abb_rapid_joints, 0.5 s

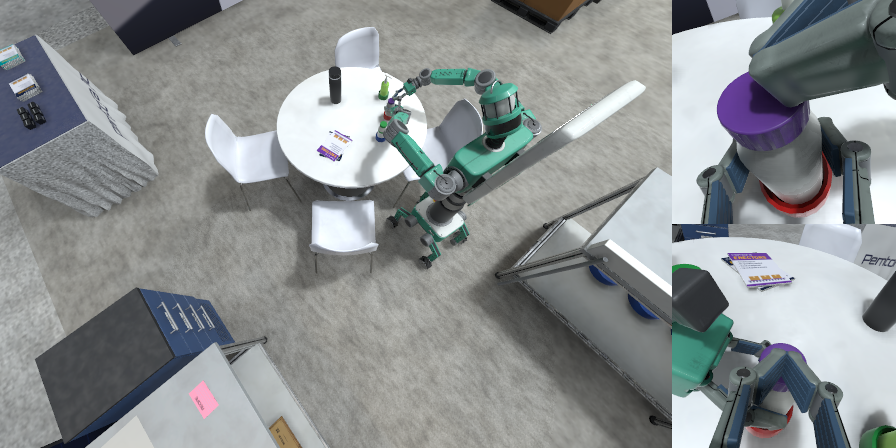R joints 95 14 59 49 7 -43 89, 720 -24 897, 22 88 -43, 97 -24 0, 0. L joints 98 3 51 73 25 38 111, 729 -14 823, 84 -26 -47, -28 -96 2, 54. Torso joints 222. Base. Camera -208 1008 2160, 31 -17 -94, -56 -83 -3
T_ROB_R: MoveAbsJ [95.1,13.7,58.5,49.4,6.9,-42.7,89.1], vmax, fine, tool0;
T_ROB_R: g_MoveTo 0.0;
T_ROB_L: MoveAbsJ [97.5,2.8,51.4,73.4,25.4,38.3,110.7], vmax, fine, tool0;
T_ROB_L: g_MoveTo 53.6;
Set_torso [221.5];
Set_base [0.0,0.0,0.0];

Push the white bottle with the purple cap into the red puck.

T_ROB_R: MoveAbsJ [92.1,12.4,58.0,46.2,6.7,-43.8,87.9], vmax, fine, tool0;
T_ROB_L: MoveAbsJ [95.2,1.2,50.3,70.5,26.2,37.3,109.8], vmax, fine, tool0;
T_ROB_L: g_MoveTo 44.1;
Set_torso [220.6];
Set_base [0.1,0.1,0.0];
